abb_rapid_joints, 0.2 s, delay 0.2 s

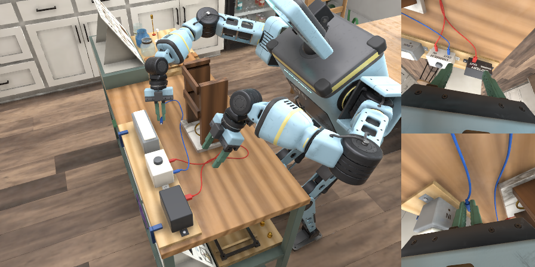R joints -41 143 60 75 127 -57 -49, 649 -219 48, 13 40 -91, -95 31 0, 11. L joints 138 41 -90 105 -100 80 -113, 595 168 174, 47 -7 -88, 0 100 -8, 70. Torso joints 315. Base. Camera 880 822 906, -27 -69 -67, -93 38 -2
T_ROB_R: MoveAbsJ [-41.0,142.6,59.9,74.8,127.3,-56.6,-48.6], vmax, fine, tool0;
T_ROB_R: g_MoveTo 10.6;
T_ROB_L: MoveAbsJ [138.1,40.9,-90.5,105.0,-100.0,80.1,-113.2], vmax, fine, tool0;
T_ROB_L: g_MoveTo 69.7;
Set_torso [314.5];
Set_base [0.0,0.0,0.0];

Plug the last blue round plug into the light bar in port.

T_ROB_R: MoveAbsJ [-40.0,142.1,59.0,76.0,127.1,-55.3,-44.4], vmax, fine, tool0;
T_ROB_R: g_MoveTo 0.0;
